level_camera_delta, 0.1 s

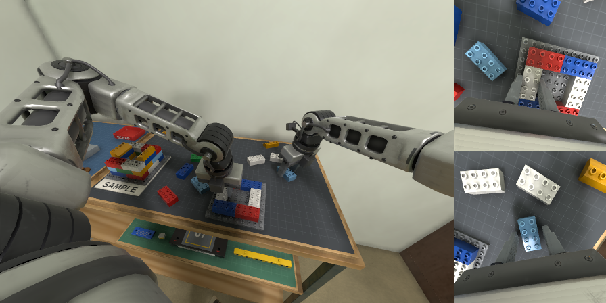R 213 373 394, -9 98 19, 91 0 43, 48. L -12 367 300, 6 97 22, 97 0 -23, 30. Base. Camera 406, 0 59 81, 100 0 0

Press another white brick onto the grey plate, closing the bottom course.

R500501501500500500500 L500504499498500500470 B500500500
